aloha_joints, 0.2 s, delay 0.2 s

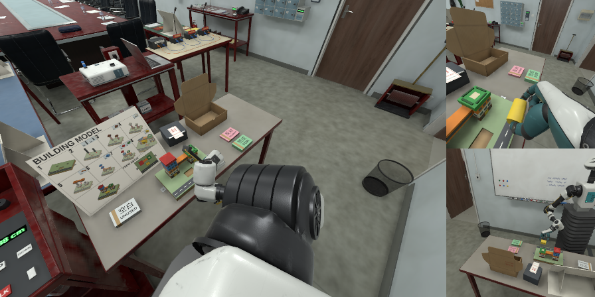R joints -27 31 117 -22 -85 131, 293 -476 103, 46 -19 -87, -25 -97 8, 28, tips 15 17 124, 15 76 125, 6 45 63, -10 43 56, -22 41 51. Torso joints 426. Base. Head -65 48. Camera 25 -73 729, 29 -60 -74, -90 -43 0
[-0.469, 0.549, 2.039, -0.387, -1.490, 2.285, 0.30, 0.015, 0.017, 0.124, 0.015, 0.076, 0.125, 0.006, 0.045, 0.063, -0.010, 0.043, 0.056, -0.022, 0.041, 0.051, 0.426, 0.000, 0.000, 0.000, -1.126, 0.837]

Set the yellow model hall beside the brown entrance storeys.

[-0.471, 0.553, 2.039, -0.383, -1.489, 2.289, 0.14, 0.018, 0.042, 0.118, 0.017, 0.052, 0.119, 0.006, 0.045, 0.063, -0.010, 0.042, 0.056, -0.022, 0.041, 0.051, 0.426, 0.026, 0.055, -0.033, -1.125, 0.837]
